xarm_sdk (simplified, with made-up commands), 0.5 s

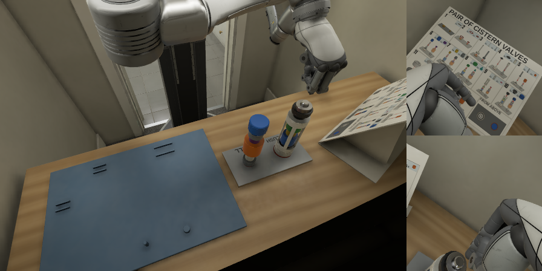R 559 163 269, 0 0 -100, 100 0 0, 0, tips 22 48 87, 19 52 134, 6 47 81, -11 43 72. L 388 374 165, 78 -48 -41, -52 -85 0, 36, tips 13 -15 134, 16 -87 136, 7 -47 80, -11 -44 71. Base. Camera 845 -191 600, -59 18 -79, 33 94 -3
right.set_servo_cartesian([558.6, 163.0, 269.5, 179.8, 0.1, 90.3])
right.set_gripper_position(0)
right.move_thumb(22.5, 47.6, 86.8)
right.move_index(18.6, 52.0, 134.5)
right.move_middle(6.2, 46.8, 80.6)
right.move_ring(-10.6, 43.0, 72.0)
left.set_servo_cartesian([388.3, 374.3, 165.4, -179.9, -65.7, -31.7])
left.set_gripper_position(292)
left.move_thumb(12.8, -15.0, 133.8)
left.move_index(16.2, -86.9, 135.7)
left.move_middle(6.5, -46.9, 79.9)
left.move_ring(-11.0, -43.8, 70.9)
base.move(0.0, 0.0, 0.0)

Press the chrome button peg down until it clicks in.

right.set_servo_cartesian([553.0, 119.4, 286.3, 180.0, 0.3, 92.5])
right.move_thumb(22.7, 47.7, 87.3)
right.move_index(18.5, 51.0, 134.6)
right.move_middle(6.3, 47.0, 81.4)
right.move_ring(-10.7, 43.0, 71.9)
left.set_servo_cartesian([388.5, 374.8, 164.9, -179.7, -65.6, -31.9])
left.move_thumb(12.5, -14.9, 133.8)
left.move_index(16.2, -86.7, 135.3)
left.move_middle(6.5, -46.7, 79.7)
left.move_ring(-11.0, -43.7, 70.8)
base.move(0.0, -0.1, 0.0)
